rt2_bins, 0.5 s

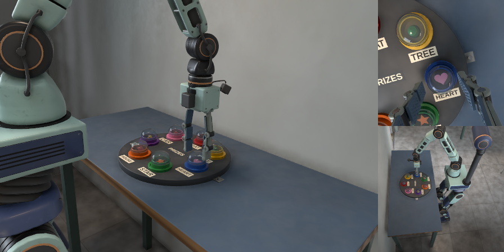R 402 -137 78, 0 0 -100, -3 -100 0, 63. Base. Camera -154 -673 412, 66 68 -33, 73 -69 4

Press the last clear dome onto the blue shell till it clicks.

0 118 158 204 129 128 130 89 128 128 128
